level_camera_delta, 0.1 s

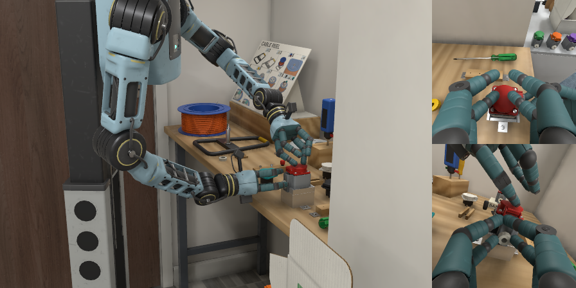R 172 497 1393, 94 0 35, 33 -34 -88, 0, tips 19 -8 128, 19 5 127, -19 16 130, -19 -16 130. L 226 439 1401, 34 57 -75, -91 0 -42, 11, tips 19 14 131, 19 -14 131, -19 -15 131, -19 14 131. Base. Camera 575, 0 28 96, 100 1 0

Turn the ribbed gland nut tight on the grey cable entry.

R502499498515500506510t500494502i500507503m500497499r500503499 L500506500501500500501t500500500i500500500m500498501r500506503 B500500500
